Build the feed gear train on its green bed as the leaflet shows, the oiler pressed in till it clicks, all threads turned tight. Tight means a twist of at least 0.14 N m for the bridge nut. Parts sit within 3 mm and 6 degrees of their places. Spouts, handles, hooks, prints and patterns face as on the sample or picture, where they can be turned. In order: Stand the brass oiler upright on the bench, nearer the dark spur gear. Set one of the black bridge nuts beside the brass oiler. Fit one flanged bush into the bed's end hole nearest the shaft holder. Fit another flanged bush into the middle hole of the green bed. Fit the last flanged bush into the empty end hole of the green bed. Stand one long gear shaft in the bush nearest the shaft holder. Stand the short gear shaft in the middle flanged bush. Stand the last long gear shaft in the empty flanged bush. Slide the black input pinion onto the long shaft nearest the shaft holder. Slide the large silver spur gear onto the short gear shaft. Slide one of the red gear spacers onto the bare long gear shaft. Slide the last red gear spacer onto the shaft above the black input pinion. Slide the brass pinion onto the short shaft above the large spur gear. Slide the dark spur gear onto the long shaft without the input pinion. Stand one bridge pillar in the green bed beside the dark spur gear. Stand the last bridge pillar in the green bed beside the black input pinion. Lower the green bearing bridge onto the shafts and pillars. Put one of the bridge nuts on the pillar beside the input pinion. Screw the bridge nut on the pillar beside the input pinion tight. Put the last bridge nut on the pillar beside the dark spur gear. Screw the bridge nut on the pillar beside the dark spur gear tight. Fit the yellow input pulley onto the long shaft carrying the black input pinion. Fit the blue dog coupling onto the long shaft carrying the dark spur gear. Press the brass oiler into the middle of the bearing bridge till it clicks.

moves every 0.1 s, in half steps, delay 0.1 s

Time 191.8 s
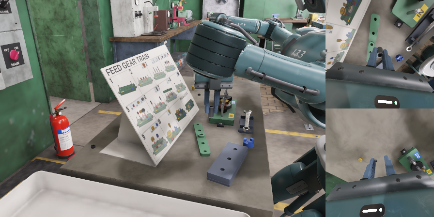C523 R557578542500600501564500423026e627537565 L537583441499600500600501495016e521522368

L550482591501528498500e506488603
L546488580502524501500
L535500561502520501500
L519512536502516501500
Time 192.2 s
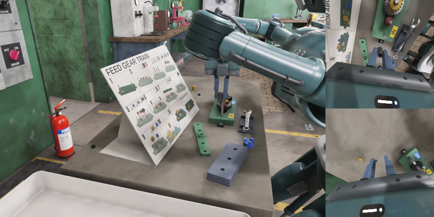C523 R557578542500600501564500423026e627537565 L549580461499600500596501472016e523519393

L508516517501510498500
L502512505
hold
hold
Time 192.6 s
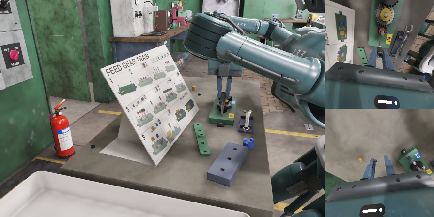C523 R557578542500600501564500423026e627537565 L550582465500600500594500467016e523521396

hold
L500504500500510500500
L500508500500518500500
L500512500500514500500
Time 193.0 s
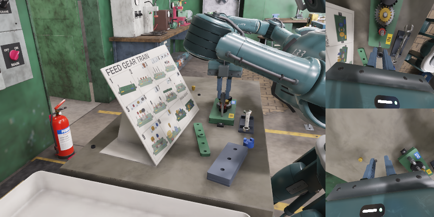C523 R557578542500600500564500423026e627537565 L550583465500600500593500463016e523521396

L500514500
L500522500
L500530500
L500536500
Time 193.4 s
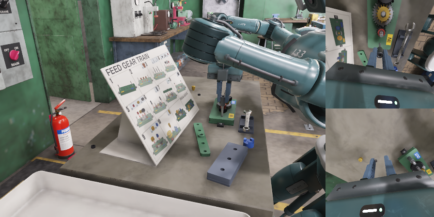C523 R557578542500600500564500423026e627537565 L550587465500600500591500459016e522523396

L500536500
L500536500
L500532500
L500524500
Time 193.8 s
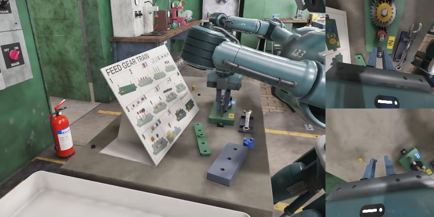C523 R557578542500600500564500423026e627537565 L550595465500600500591500459016e521528397

L500516500
L500508500
hold
hold
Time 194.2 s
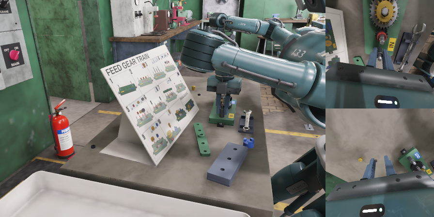C523 R557578542500600500564500423026e627537565 L550597465500600500591500459016e521529398

L500502500500500500524
L500498500
L500488500
L498476499
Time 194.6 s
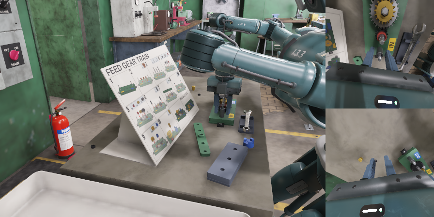C523 R557578542500600500564500423026e627537565 L550596465500600500591500459040e521529398

L495466496500498500500
L490464487500494500500
L477474468500488500500
L460488446500480500500
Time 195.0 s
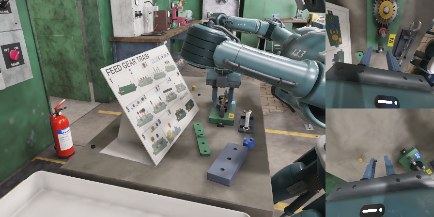C523 R557578542500600500564500423026e627537565 L548590462500600500593500463040e520526393

L444502426500476500500e492496412
L438510415500472500500
L438516415500472500500
L441520419500472500500
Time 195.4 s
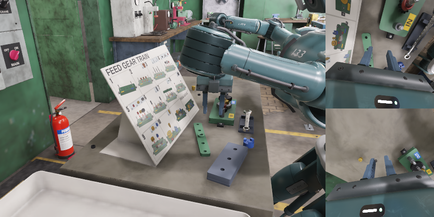C523 R557578542500600500564500423026e627537565 L536591445500600501598501481040e519526373

L452524434498474499500
L464526452497476501500
L480522474499482502500
L492518488500490500500
